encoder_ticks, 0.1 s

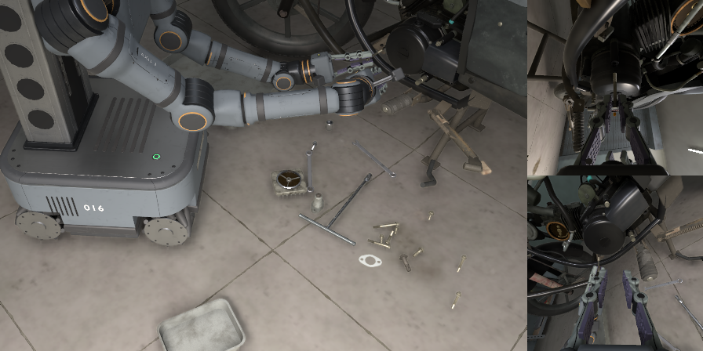R joints 33 -12 64 51 -64 162, 671 66 367, 41 83 -38, 42 -55 -72, 26. L joints 9 1 63 3 35 103, 660 233 314, 96 3 28, -27 26 93, 11. Torso joints 151. Camera 441 -1080 1190, -3 70 -72, 100 5 1
2423,1915,2773,2628,1319,3889,26,2147,2060,2761,2086,2445,3223,11,151

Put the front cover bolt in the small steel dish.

2421,1915,2775,2627,1318,3890,20,2127,2047,2797,2038,2422,3236,8,151
